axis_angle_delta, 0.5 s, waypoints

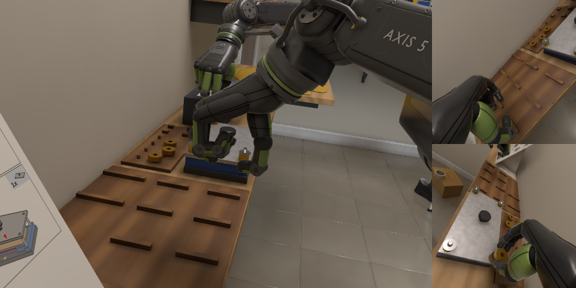R 483 -149 90, 1 4 -100, 27 96 4, 20, tips 15 28 124, 24 63 125, 6 64 125, -10 43 56, -22 42 51. L 391 253 115, 0 0 -100, -96 27 0, 16, tips 17 -25 107, 17 -68 108, 6 -44 74, -10 -40 66, -22 -39 60. Base. Camera 330 717 327, 15 -92 -35, -98 -20 10

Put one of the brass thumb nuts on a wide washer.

right position: 0.2 0.2 -1.2; rotation: 0.08 -0.17 -0.98 0.3; gripper: 0.6; thumb: 0.1 0.9 -0.2; index: -0.1 -0.6 -0.2; middle: 0.0 -0.3 -0.1; ring: 0.0 0.0 0.0; little: 0.1 -0.1 0.1
left position: 0.0 0.1 0.0; rotation: 0.17 0.00 0.99 0.5; gripper: 1.5; thumb: 0.0 0.0 0.0; index: 0.0 0.1 0.0; middle: 0.0 0.0 0.0; ring: 0.0 0.0 0.0; little: 0.1 0.0 -0.1
base: 0.1 0.0 0.0
